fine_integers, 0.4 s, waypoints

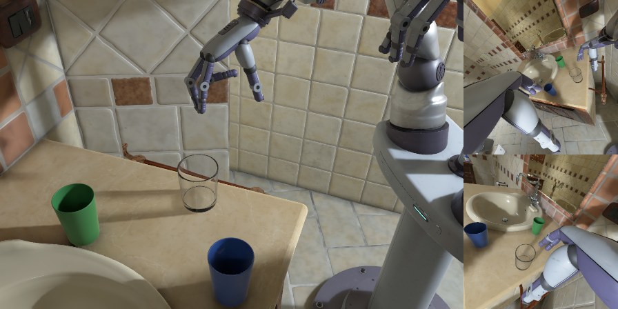R 577 -31 1097, -2 30 -95, 100 5 0, 101, tips 17 -7 137, 28 110 138, 6 110 138, -11 31 89. L 347 183 1297, 0 0 -100, -99 -14 0, 106, tips 17 12 136, 28 -115 137, 6 -116 138, -18 -116 134. Camera 762 684 1592, -20 -73 -65, -97 25 1
57720,-3086,109718,-19980,-21050,-3103,10107,1658,-750,13708,2788,10970,13834,550,11044,13783,-1086,3052,8868,34707,18296,129736,-23674,20629,-7,10560,1652,1208,13575,2840,-11490,13726,550,-11557,13784,-1764,-11602,13378

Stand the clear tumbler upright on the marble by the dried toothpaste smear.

65427,2421,102340,-19481,-19469,-4811,10083,1663,-658,13667,2838,10969,13833,550,11075,13786,-1088,3057,8894,34717,18298,129726,-23689,20639,-1,10560,1652,1207,13576,2840,-11490,13726,550,-11557,13784,-1764,-11602,13378
